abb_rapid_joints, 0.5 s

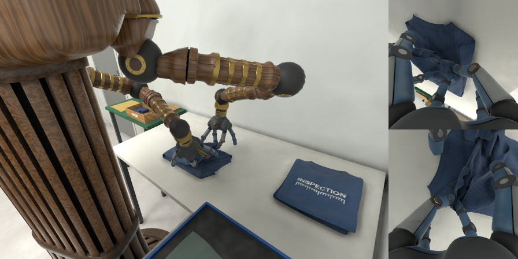R joints 73 80 -118 115 78 -72 6, 492 -370 89, -14 9 -99, 77 63 -6, 0, tips 0 -8 180, 116 0 177, 0 11 181, -116 0 177. L joints -23 66 -107 103 42 -99 155, 336 -280 90, 47 1 -88, -81 -40 -44, 0, tips 0 10 178, 116 0 177, -1 -9 180, -115 0 177. Torso joints 445. Base. Camera -422 -579 694, 83 31 -47, 31 -95 -8
T_ROB_R: MoveAbsJ [73.0,80.1,-117.6,114.6,77.9,-72.1,5.5], vmax, fine, tool0;
T_ROB_R: g_MoveTo 0.0;
T_ROB_R: Set_thumb [0.0,-7.7,180.0];
T_ROB_R: Set_index [115.6,0.0,177.1];
T_ROB_R: Set_middle [0.1,11.2,180.5];
T_ROB_R: Set_ring [-115.7,0.0,177.3];
T_ROB_L: MoveAbsJ [-22.8,66.3,-107.1,102.5,41.8,-99.3,155.0], vmax, fine, tool0;
T_ROB_L: g_MoveTo 0.1;
T_ROB_L: Set_thumb [0.0,10.5,178.3];
T_ROB_L: Set_index [115.7,0.0,177.2];
T_ROB_L: Set_middle [-0.6,-9.2,180.4];
T_ROB_L: Set_ring [-115.2,0.0,177.1];
Set_torso [445.1];
Set_base [0.0,0.0,0.0];

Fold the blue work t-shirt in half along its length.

T_ROB_R: MoveAbsJ [76.8,78.3,-119.4,114.1,75.0,-67.7,0.7], vmax, fine, tool0;
T_ROB_R: Set_thumb [0.0,19.2,161.6];
T_ROB_R: Set_index [115.8,0.0,177.0];
T_ROB_R: Set_middle [0.1,-26.2,152.4];
T_ROB_R: Set_ring [-115.6,0.0,177.4];
T_ROB_L: MoveAbsJ [-28.6,65.8,-109.2,97.2,40.3,-101.8,156.2], vmax, fine, tool0;
T_ROB_L: g_MoveTo 0.0;
T_ROB_L: Set_thumb [0.0,-12.0,163.1];
T_ROB_L: Set_index [115.5,0.0,177.3];
T_ROB_L: Set_middle [-0.2,26.4,152.8];
T_ROB_L: Set_ring [-115.5,0.0,177.3];
